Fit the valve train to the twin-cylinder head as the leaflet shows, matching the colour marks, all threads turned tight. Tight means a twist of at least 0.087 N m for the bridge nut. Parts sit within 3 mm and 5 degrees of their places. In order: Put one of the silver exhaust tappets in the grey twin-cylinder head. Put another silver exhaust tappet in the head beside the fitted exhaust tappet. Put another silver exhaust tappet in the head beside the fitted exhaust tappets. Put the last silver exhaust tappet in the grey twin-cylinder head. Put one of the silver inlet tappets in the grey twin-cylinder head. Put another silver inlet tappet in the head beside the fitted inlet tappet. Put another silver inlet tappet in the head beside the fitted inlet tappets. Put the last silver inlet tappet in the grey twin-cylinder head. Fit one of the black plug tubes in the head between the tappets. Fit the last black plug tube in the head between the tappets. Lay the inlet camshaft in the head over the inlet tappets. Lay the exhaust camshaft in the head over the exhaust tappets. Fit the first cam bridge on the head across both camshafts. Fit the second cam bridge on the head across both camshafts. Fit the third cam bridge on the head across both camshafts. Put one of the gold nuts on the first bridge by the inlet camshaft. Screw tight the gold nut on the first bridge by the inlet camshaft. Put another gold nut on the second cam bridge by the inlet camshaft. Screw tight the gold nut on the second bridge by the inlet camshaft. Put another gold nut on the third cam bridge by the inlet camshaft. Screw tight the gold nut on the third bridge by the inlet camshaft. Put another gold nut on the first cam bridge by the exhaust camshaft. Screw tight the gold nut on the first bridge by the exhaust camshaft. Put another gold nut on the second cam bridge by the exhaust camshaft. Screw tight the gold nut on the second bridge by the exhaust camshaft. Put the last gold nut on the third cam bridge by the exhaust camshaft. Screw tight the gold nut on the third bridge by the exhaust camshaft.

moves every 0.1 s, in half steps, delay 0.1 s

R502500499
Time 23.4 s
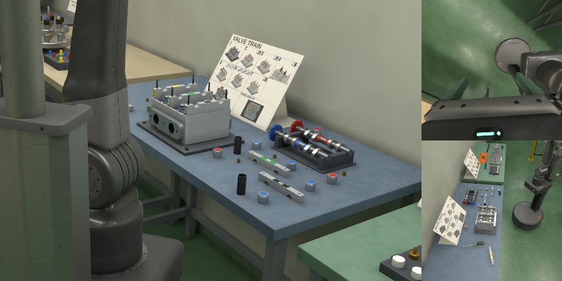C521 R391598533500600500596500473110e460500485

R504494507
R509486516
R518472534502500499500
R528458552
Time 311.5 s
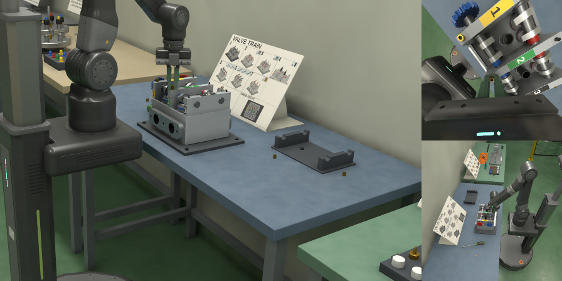C521 R477632700500600500600500501009e426501672

R501500503500616500500
R502500501501616498500
R503500502501616498500
R503500502500616500500
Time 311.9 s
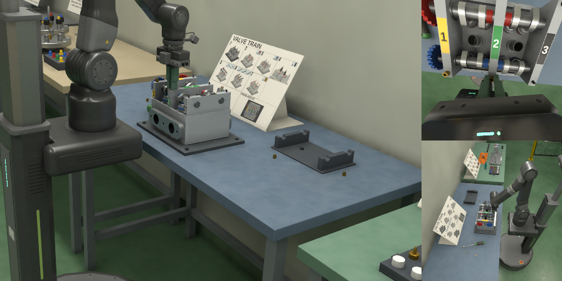C521 R477632700500600500565499424009e426501672

R503500502500616500500
R503500502501616498500
R504500501501616498500
R503500499500618500500
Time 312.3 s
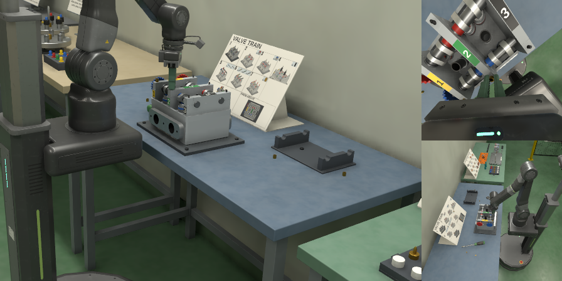C521 R477632700500600500484500401009e426501672

R503500499500618500500
R503500499500616500500
R503500499498616499500
R503500499498608499508
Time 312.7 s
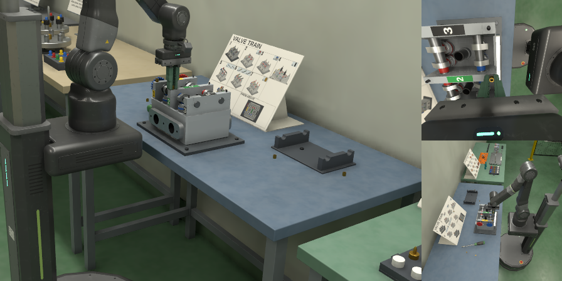C521 R477632700499600500409499459009e427501672

R501500498500570500500
R501500498500528500500
hold
hold
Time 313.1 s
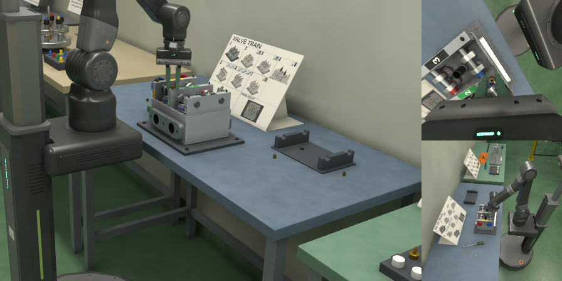C521 R477632700499600500401499489017e427501672

hold
hold
R500498500500454500500
R500498500500408500500
R500500500500392500500
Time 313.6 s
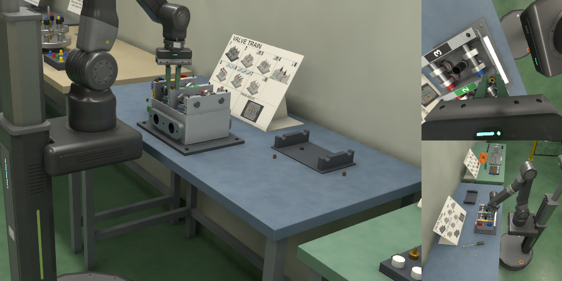C521 R477632700500600500410499457017e427501672

R499500497500390500500
R499500497500388500500
R500500500500388500500
R500500500500390500500
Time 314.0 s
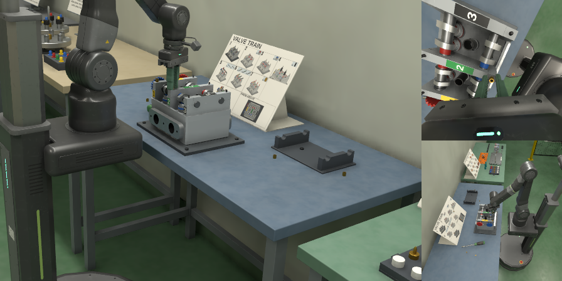C521 R477632700500600499471499404017e427501672

R500500500500390500500
R500500500500388500500
R500498500500388500500
R500498500500390500500
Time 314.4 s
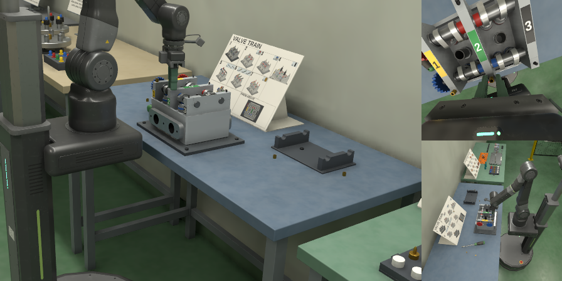C521 R477632700501600500551499414017e426501672

R500500500500390500500
R500500500500390500500
R500500500500388500500
R500500500500388500500
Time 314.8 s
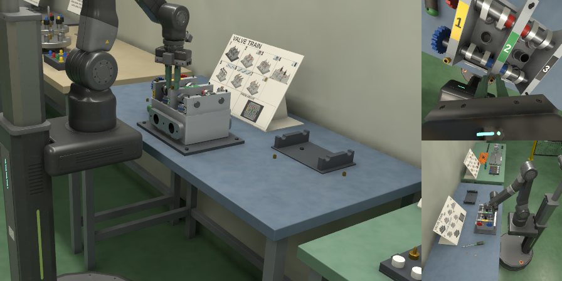C521 R477632700501600500595500469017e426501672

R500500500500390500500
R500500500500390500500
R498500499500388500500
R498500499500388500500
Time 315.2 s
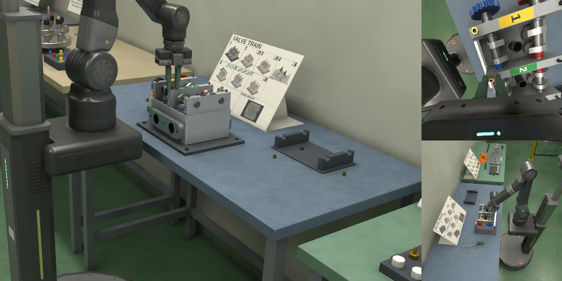C521 R477632700500600501587500549017e427501672

R500498500500390500500
R500498500500390500500
R500500500500388500500
R500500500500388500500
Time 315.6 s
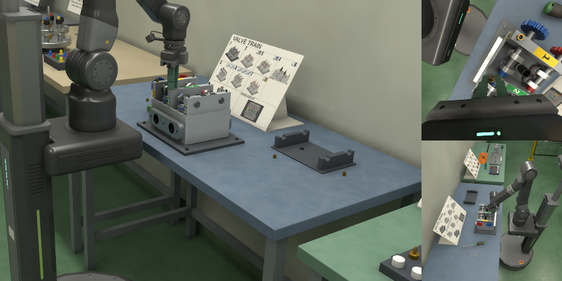C521 R477632700500600500522500598017e427501672

R500500500500392500490
R498500499500408500500
R498500499500428500500
R500500500501460498500
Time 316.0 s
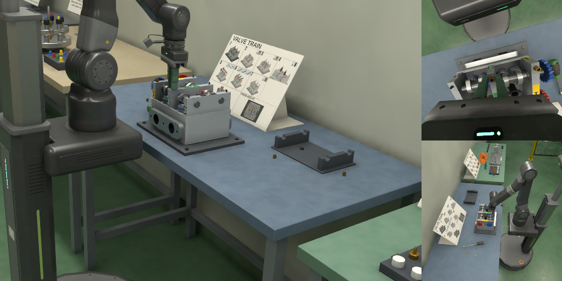C521 R477632700500600500451500587017e427501672

hold
R500500500500498500500
hold
R500500500500500500497
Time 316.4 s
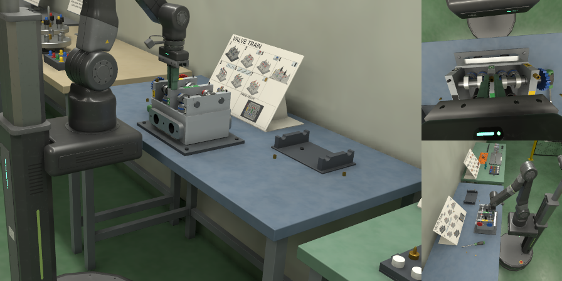C521 R477632700500600500441500581009e427501672

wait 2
R500500500500548500500
R500500500500596500500
R500500500500612500500
R500500500500612500500
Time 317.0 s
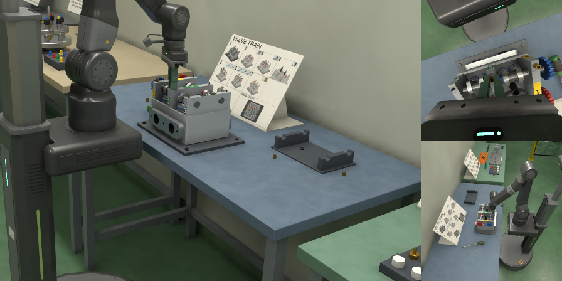C521 R477632700500600500482500598009e427501672

R500500500500614500500
R500500500500614500500
R500500500500614500500
R500500500500614500500
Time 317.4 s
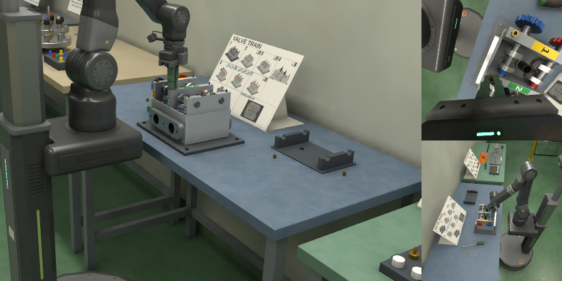C521 R477632700500600500553500585009e427501672

R500500500500614500500
R502500501500614500500
R502500501500612500500
R502500501498612499500
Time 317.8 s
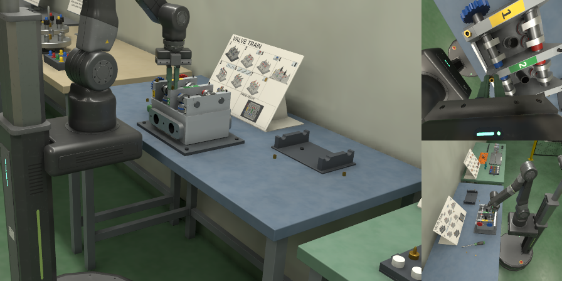C521 R477632700500600500599500516009e427501672

R502500501498614499500
R502500501500614500500
R502500501500614500500
R502500501500614500500
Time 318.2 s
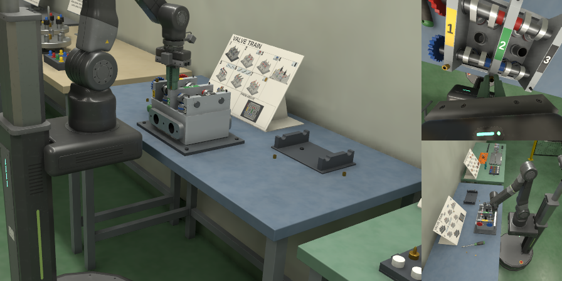C521 R477632700500600500577500436009e427501672

R502500501501614498500
R502500501501614498500
R503500499500612500500
R503500499500612500500
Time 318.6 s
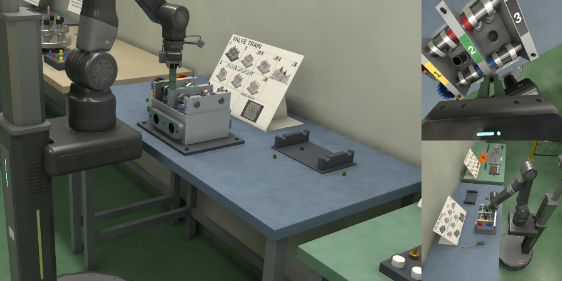C521 R477632700500600500503500400009e427501672

R503500499500614500500
R503500499500614500500
R503500499498614499500
R501500498498612499500
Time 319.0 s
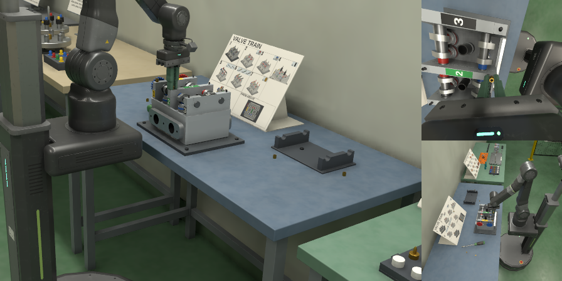C521 R477632700500600500427500432009e427501672

R501500498500600500500
R501500498500584500500
R501500498500564500500
R501500498500546500500
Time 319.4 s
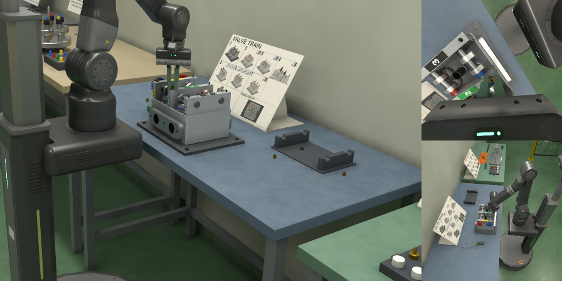C521 R477632700500600500400500499009e427501672

R501500498500532500500
R501500498500526500500
R501500498500524500500
R500500500500522500500
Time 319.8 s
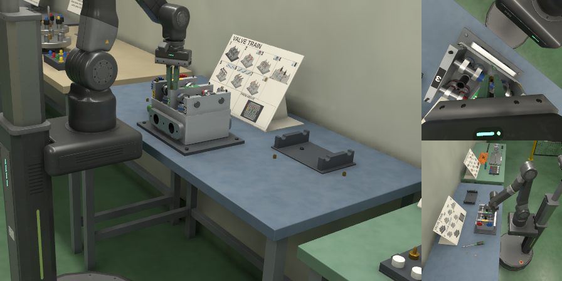C521 R477632700500600500404500529009e427501672

R500500500500524500500
R500500500500526500500
R501500498500526500500
R501500498500526500500
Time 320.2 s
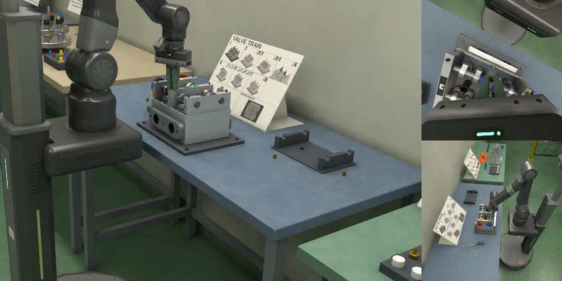C521 R477632700500600501410500543010e427501672

R500500500500520500500
R500500500500512500500
hold
hold
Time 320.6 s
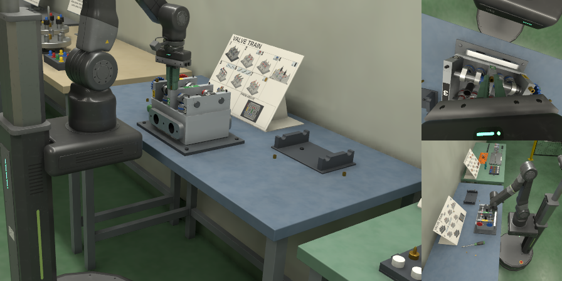C521 R477632700500600501417500555010e427501672

R500500500500502500510
R500500500500502500507
hold
hold
hold
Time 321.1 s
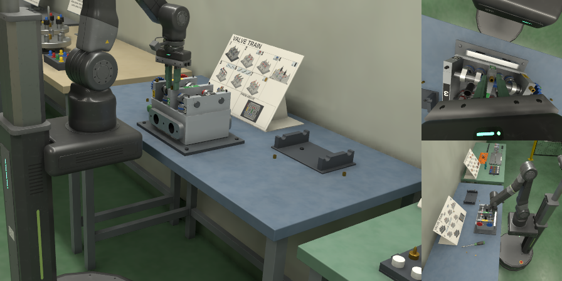C521 R477632700500600501417500556020e427501672

hold
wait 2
R500486500
R504470498500496500500
R514460493500486500500
